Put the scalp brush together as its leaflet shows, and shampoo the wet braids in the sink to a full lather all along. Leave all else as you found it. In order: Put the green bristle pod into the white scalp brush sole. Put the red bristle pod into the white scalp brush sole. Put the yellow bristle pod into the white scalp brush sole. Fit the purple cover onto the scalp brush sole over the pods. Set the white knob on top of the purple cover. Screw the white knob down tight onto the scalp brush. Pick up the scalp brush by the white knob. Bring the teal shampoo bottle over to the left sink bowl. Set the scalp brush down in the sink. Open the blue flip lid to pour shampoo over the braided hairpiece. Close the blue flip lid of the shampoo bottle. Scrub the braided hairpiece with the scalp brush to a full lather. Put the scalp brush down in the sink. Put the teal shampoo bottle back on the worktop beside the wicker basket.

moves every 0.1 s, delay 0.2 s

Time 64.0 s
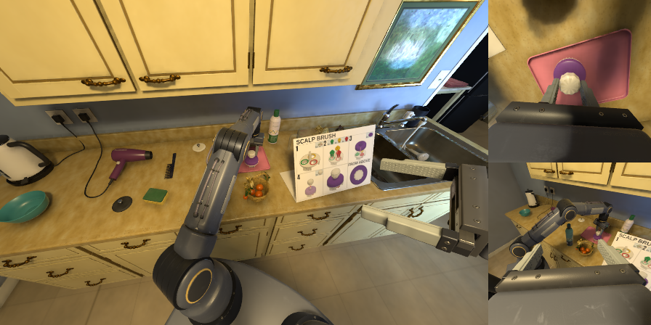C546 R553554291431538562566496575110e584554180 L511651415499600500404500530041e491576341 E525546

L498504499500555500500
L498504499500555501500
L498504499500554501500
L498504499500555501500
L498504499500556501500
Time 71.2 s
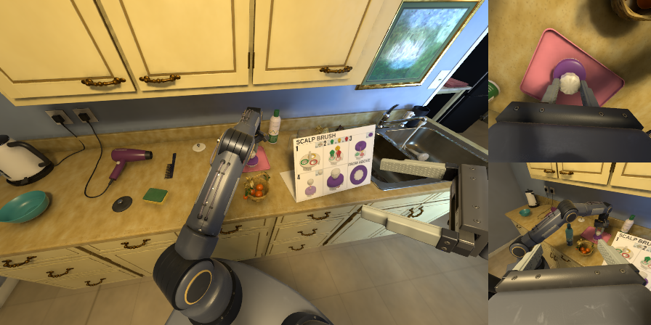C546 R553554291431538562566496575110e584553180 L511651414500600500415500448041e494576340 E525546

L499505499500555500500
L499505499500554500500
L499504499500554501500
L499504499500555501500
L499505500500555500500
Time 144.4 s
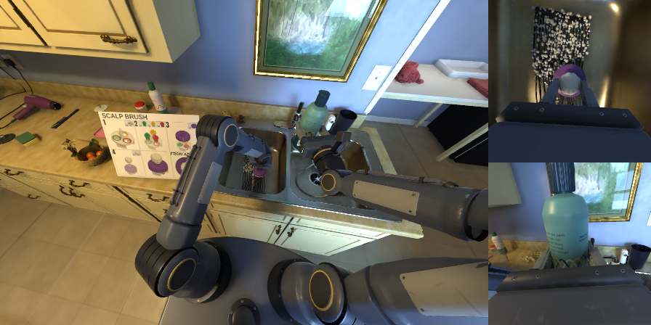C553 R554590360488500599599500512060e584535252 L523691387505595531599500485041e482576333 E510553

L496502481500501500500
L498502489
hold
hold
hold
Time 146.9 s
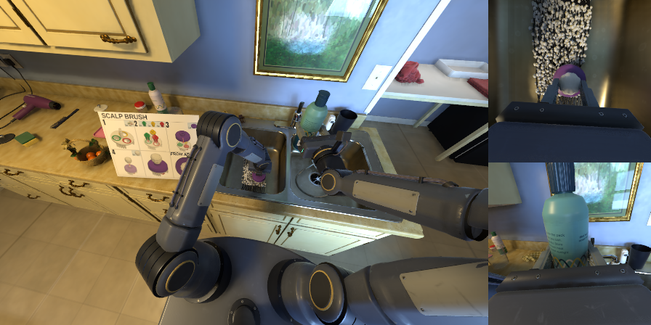C553 R554591360488500599599500512060e585535251 L521691375505595531599500483041e484571328 E510553

L496496478
L497508485
L496510481
L497503477
L499502495
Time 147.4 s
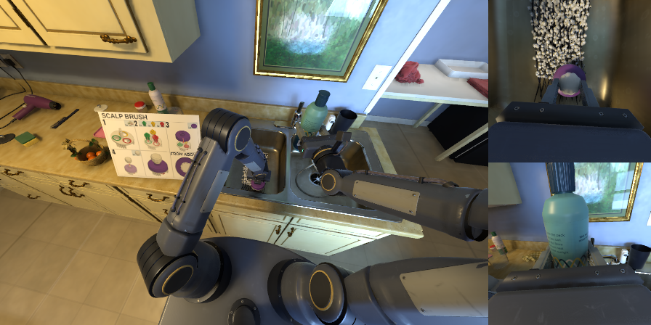C553 R554590360488500599599500512060e584535251 L519690364506595531598500481041e490565321 E510553

L501501516
L499501506
L496501484
L499501492
L502501513
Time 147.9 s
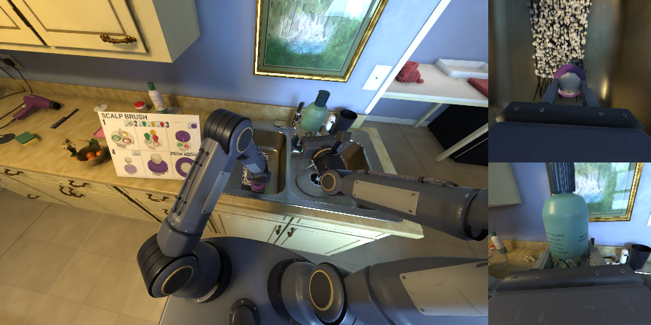C553 R554591360488500599599500512060e585535251 L519691363506595531598500481041e491565320 E510553

L499501505
L496501485
L499500493
L502501515
L499501509
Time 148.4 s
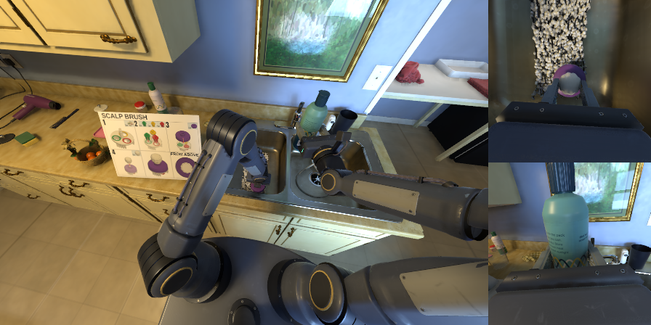C553 R554591360488500599599500512060e585535251 L519691360506595531598500481041e493564317 E510553

L496500487
L497500481
hold
L499501497
hold
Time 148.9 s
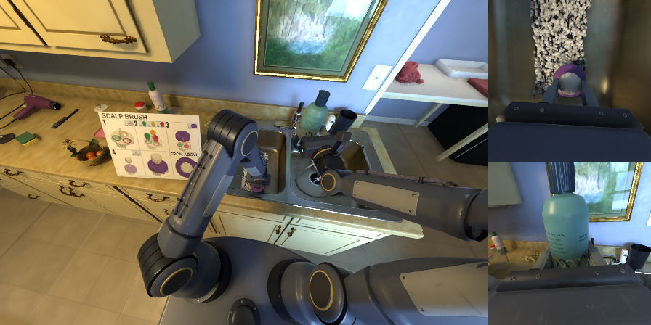C553 R554590360488500599599500512060e584535252 L518691359506595531598500481041e494563317 E510553

hold
hold
hold
hold
hold
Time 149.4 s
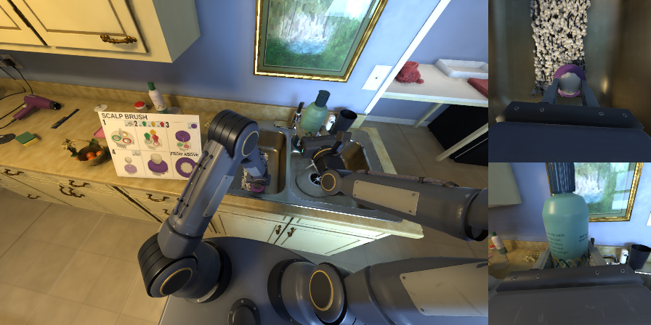C553 R554590360488500599599500512060e584535251 L519691359506595531598500481041e494563317 E510553

L499490501
L498482507
L497482525500498500500e471498516
L495490543500497500500e470510525
L494496555500497500500
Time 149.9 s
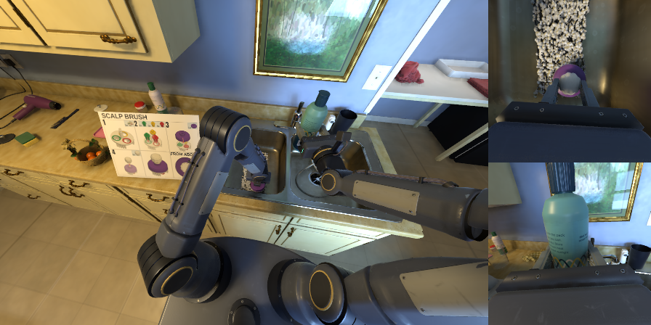C553 R554590360488500599599500512060e584535251 L518687361506595531598500481041e490561318 E510553

L494498557500498499500
L494498559501497499500
L494499559501497500500
L494499558501497500500
L494499557501497500500
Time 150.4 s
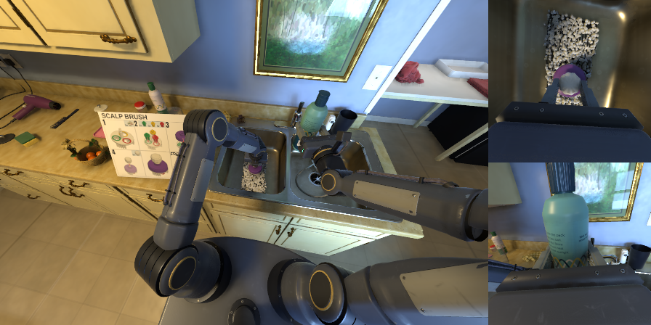C553 R554590360488500599599500512060e585535251 L516685390504595530599500487041e475571332 E510553

L495500550501497499500
L496502540
L498505525
L499508511
L500510503
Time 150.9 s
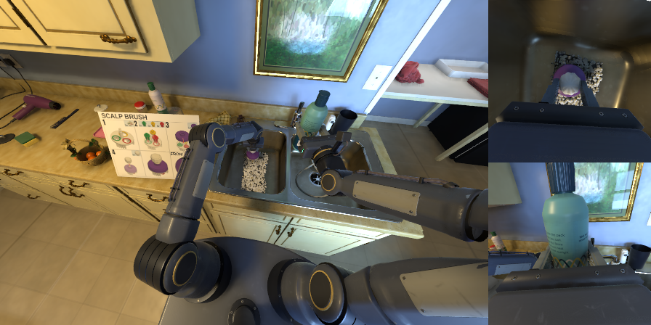C553 R554590360488500599599500512060e584535251 L513686415503595531600499491041e472590341 E510553

L499510501
L500507501
L500502500
hold
hold
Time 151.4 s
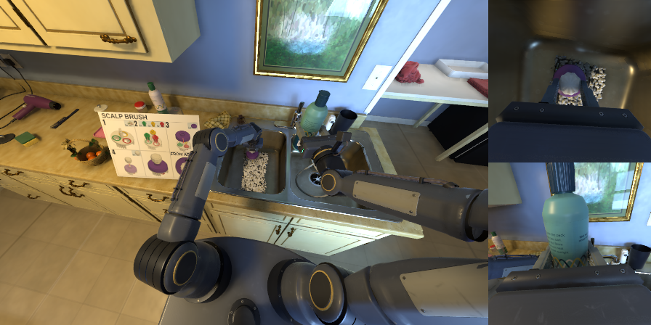C553 R554590360488500599599500512060e584535251 L513691418503595531600500491041e473597342 E510553

hold
L498501485
L497501477500501500500
L499500494500500500500
L502500516499499500500
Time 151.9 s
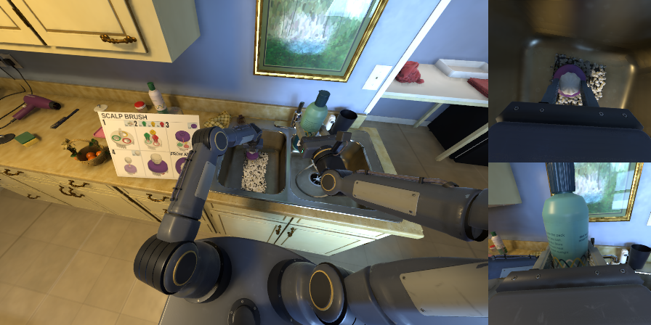C553 R554591360488500599599500512060e584535251 L513691414503595532600500491041e472595342 E510553

L500501505
L497500483500501499500
L499499492501501500500
L502500513500499500500
L501500504
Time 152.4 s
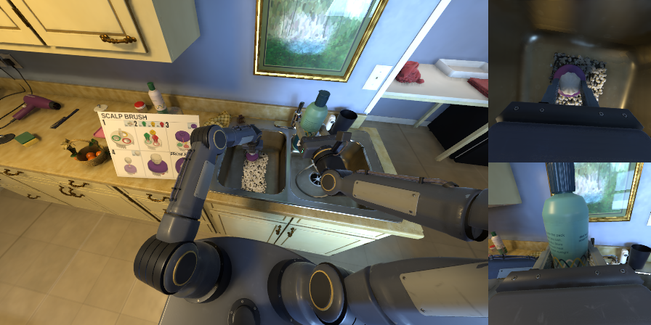C553 R554590360488500599599500512060e584535251 L513691413503595531600500490041e472593342 E510553

L497499484500501500500
L498499492501501500500
L501500515500499500500
L500500508
L497498485500501500500
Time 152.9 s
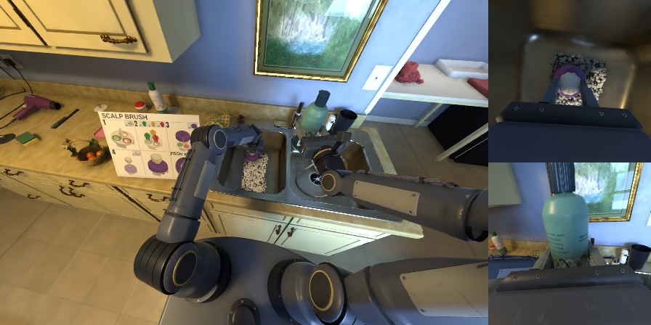C553 R554590360488500599599500512060e585535251 L513691415503595531600500491041e472593342 E510553

L495491468501503500500
L495487468
L497495478
L498508485499501500500
L497510481
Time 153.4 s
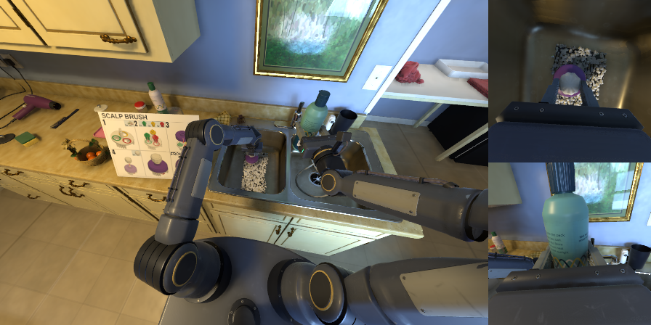C553 R554590360488500599599500512060e584535251 L512688407503595532599500489041e471586340 E510553

L496503478500501500500
L498501495
L502501516499499500500
L500502506
L497501483500501499500
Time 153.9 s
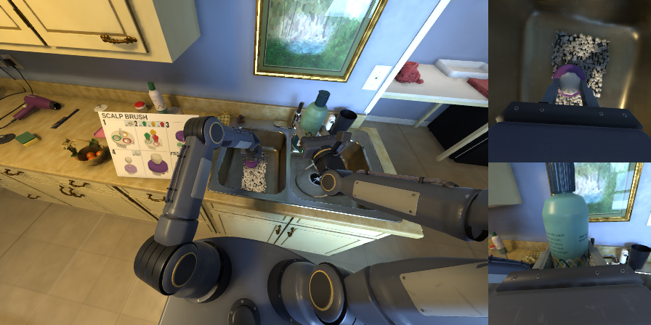C553 R554590360488500599599500512060e584535251 L511691402503595531599500488041e471582339 E510553

L498501492500501500500
L501501513500499500500
L500501504
L497501483500501499500
L498501492500501500500
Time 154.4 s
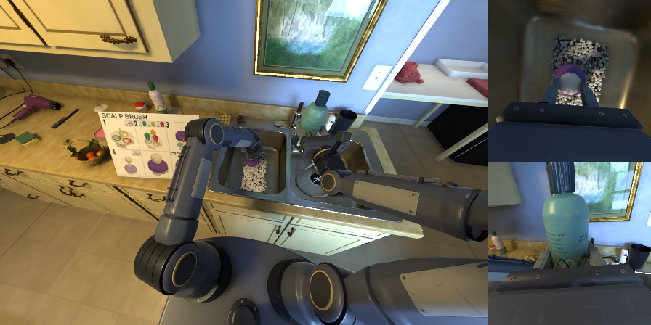C553 R554590360488500599599500512060e584535251 L511691404503595531599500488041e471584340 E510553

L501501514499499500500
L501501507499499500500
L497501486500501500500
L497501480
hold
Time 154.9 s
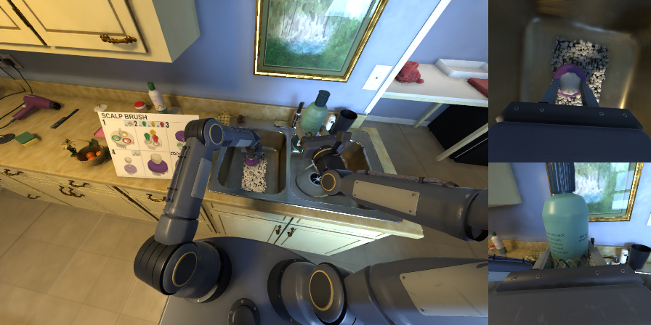C553 R554591360488500599599500512060e584535251 L511691403504595531599500488041e470585339 E510553

L499501497
hold
hold
L498493486499501499500
L496488475
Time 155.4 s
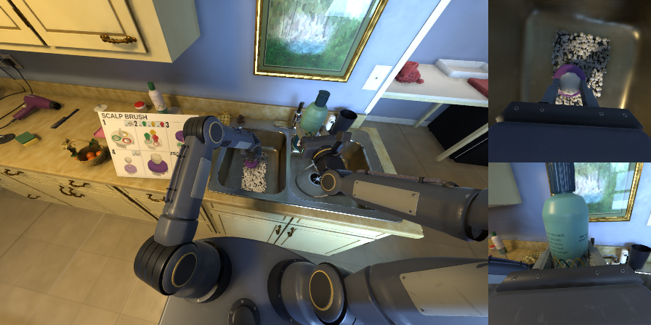C553 R554590360488500599599500512060e584535251 L511691400504595531599500488041e471581338 E510553

L496495477500501500500
L497507483
L497510480500501500500
L497504478500502500500
L499501495499500500500
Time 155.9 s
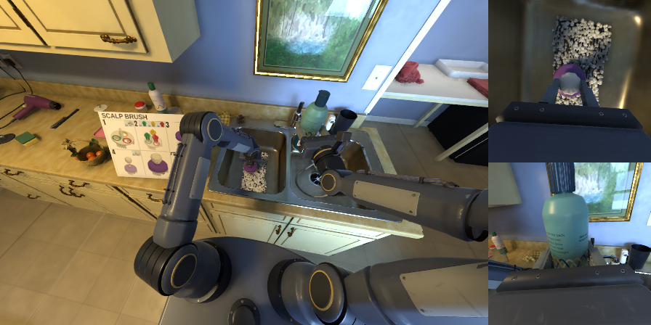C553 R554590360488500599599500512060e584535251 L509691391504595531599500486041e471576335 E510553

L501501516
L499501505e500504502
L496501483500501500500
L499501492
L502501514500499500500
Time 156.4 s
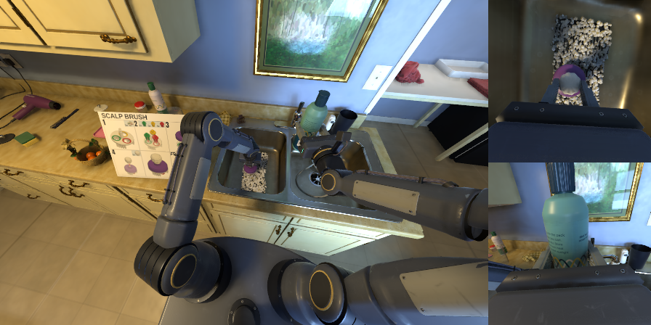C553 R554591360488500599599500512060e585535251 L509691389505595531599500486041e472575335 E510553

L499501505499499500500
L496501483500501500500
L498501492500501500500
L502500513499499500500
L500501508499499500500
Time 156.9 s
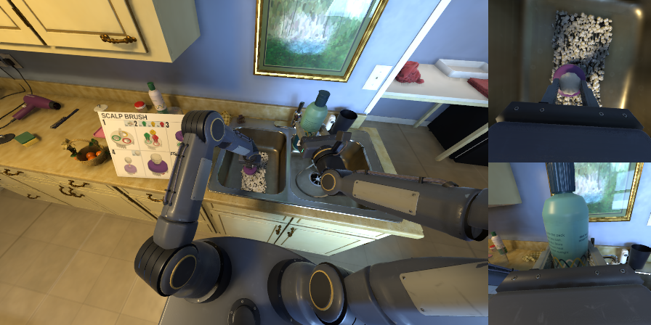C553 R554590360488500599599500512060e585535251 L509691387505595532599500485041e473574334 E510553

L497500483500501500500
L495493468500502500500
L495488467499502500500
L496495477
L497508484500501500500
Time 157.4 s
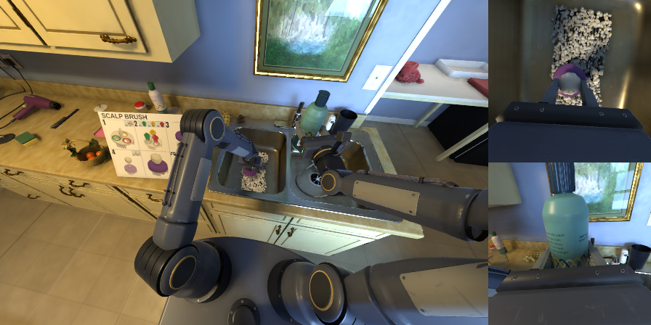C553 R554590360488500599599500512060e584535251 L509690385505595531599500485041e473571332 E510553

L497510481
L497504477500501500500
L499501494
L501501515499499500500
L499501505500499500500
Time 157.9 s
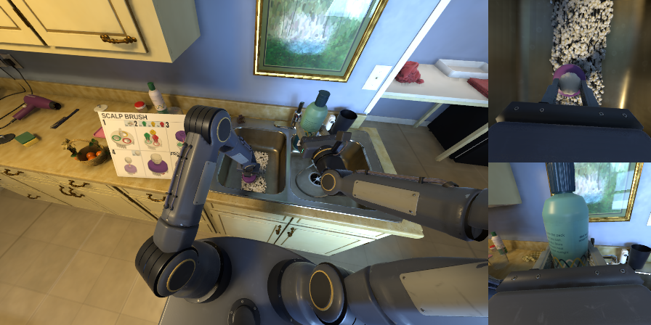C553 R554590360488500599599500512060e584535251 L507691375506595531599500483041e478566328 E510553

L497501483500501500500
L499501492500501500500
L501501514500499500500
L499501505499499500500
L496501483500501500500
